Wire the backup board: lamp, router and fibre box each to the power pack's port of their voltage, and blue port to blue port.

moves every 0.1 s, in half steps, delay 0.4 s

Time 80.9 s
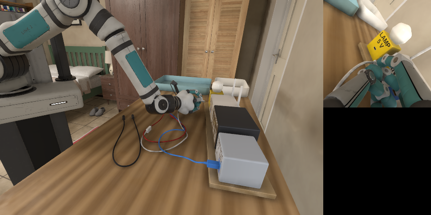C523 R546567425579515559557517420023t500532590i510499643m497489624r508486607l492500643e438474388

R513502531
R514500519
R513500511
R508500503
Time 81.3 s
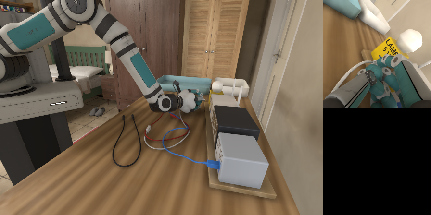C523 R550569433579515559557517420023t500532589i510499643m497489624r508487607l492500643e440477393

R506498499
R504496498
R504496498
R504498500
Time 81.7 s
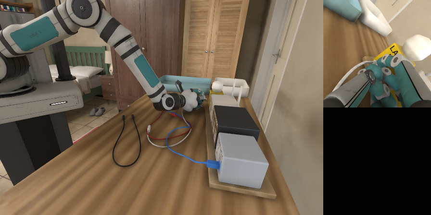C523 R553570438579515559557517420023t500532590i510499643m497489624r508486607l492500643e441480396

R504498500
hold
hold
hold
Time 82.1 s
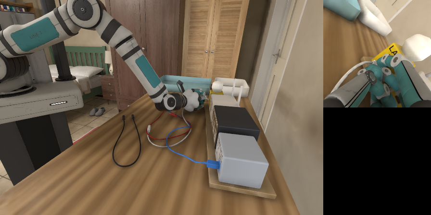C523 R554570438579515559557517420023t500532589i510498643m497489624r508487607l492500643e441480396

hold
R502498498502500500500
R504500498508500503500
R504504498517504506500
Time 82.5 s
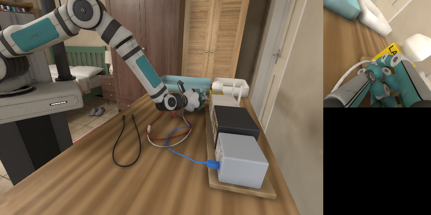C523 R555570438579515559557517420023t500532590i510498643m497489624r508486607l492499643e441481395

R502506498521508508500
R502506498521510508500
R502508500515508505500
R502508500
R502502504
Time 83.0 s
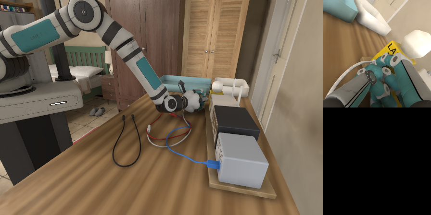C523 R555571438579513559555525421023t500532589i510496643m497489624r508487607l492498643e442482395

R502496504502502500500
R502498498
R501504490
R502504498
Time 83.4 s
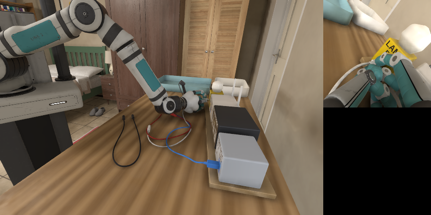C523 R555571437581511557552533421023t500532590i509495643m497489624r508486607l492498643e442483396

R503500510
R502498502
R501498490
R501502494
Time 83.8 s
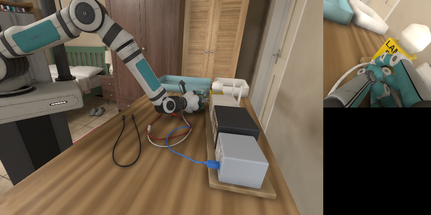C523 R555571437581511557551533421023t500532589i509495643m497489624r508487607l491499643e442483396

R502506504
R502500504
R502494500
R502500496
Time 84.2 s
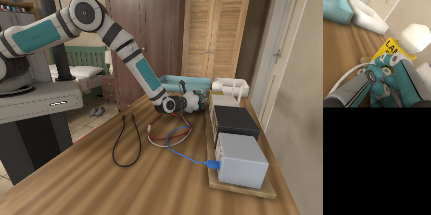C523 R555571437581511557551533421023t500532590i509495643m497489624r508486607l491499643e442483396

R501508494
R502504496
R502500500
hold
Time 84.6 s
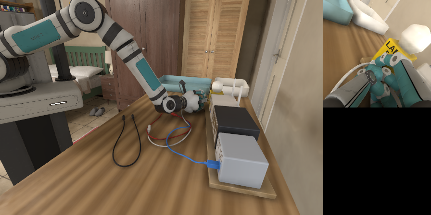C523 R555571437581512557551533421023t500532589i509495643m497489624r508487607l491499643e442483396

hold
R504506498
R504508498
R506502499
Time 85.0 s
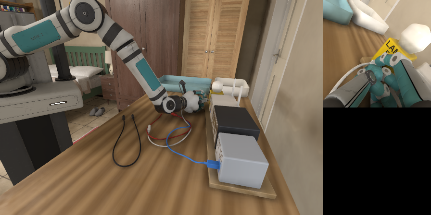C523 R556571437581512557551533421023t500532590i509495643m497489624r508486607l491499643e442483396

R506496501
R504498496
R501504490
R504504498
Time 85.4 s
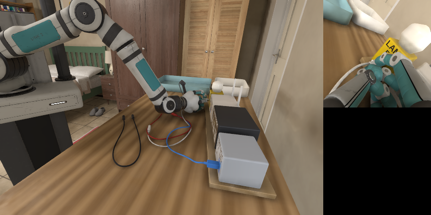C523 R556571437581512557551533420023t500532590i509495643m497489624r508486607l491499643e442483396

R505500508
R504498502
R501498490
R503502494
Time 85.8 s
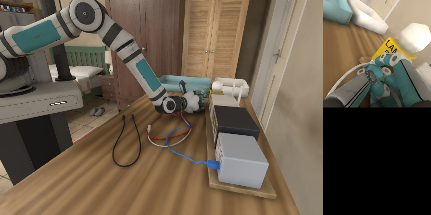C523 R556571437581511557551533421023t500532589i509494643m497489624r508486607l491498643e442483396

R504506504
R504500504
R502494500
R502500496
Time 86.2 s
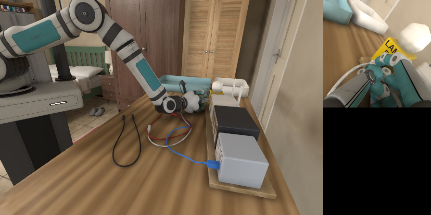C523 R556571437581512557551533421023t500532590i509495643m497489624r508486607l491499643e442483396

R501508494
R502506496
R504502500
hold
